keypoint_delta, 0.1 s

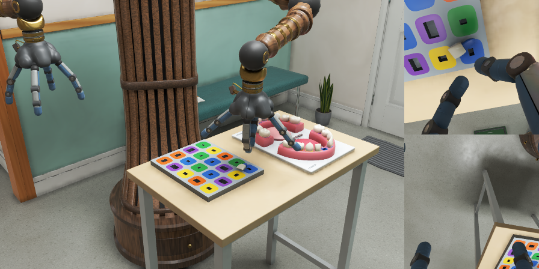R -504 458 1247, 0 100 0, 99 0 13, 195, tips 0 -110 179, 109 0 179, 0 109 179, -109 0 179. L 137 586 1144, 0 100 3, 31 -3 95, 18, tips 0 19 179, 146 0 157, 0 -19 179, -142 0 161. Base. Camera 689, -1 43 90, 100 2 0

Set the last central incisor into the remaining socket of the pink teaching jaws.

R500500500 L500505500508500501493500497t500500500i500500500m500500500r495500496 B500500500
